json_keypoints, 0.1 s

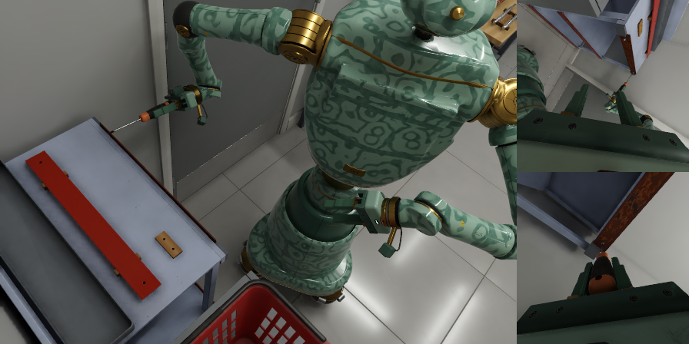R 131 -605 905, 86 -50 3, 37 68 63, 33. L 333 -34 1036, -4 -80 -60, 7 -60 80, 50. Base. Camera 870 -167 1838, -58 -7 -81, -31 94 14
{"right": {"points": [27.2, -544.6, 900.5, 121.2, -622.7, 888.1, 140.7, -586.9, 921.3]}, "left": {"points": [338.2, 61.5, 1107.7, 335.9, -55.6, 1063.7, 331.1, -13.3, 1007.7]}, "base": [0.0, 0.0, 0.000]}

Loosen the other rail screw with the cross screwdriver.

{"right": {"points": [28.9, -548.5, 902.4, 128.3, -616.5, 904.1, 138.0, -599.3, 906.8]}, "left": {"points": [339.1, 61.2, 1107.4, 336.7, -55.8, 1063.4, 331.9, -13.6, 1007.4]}}
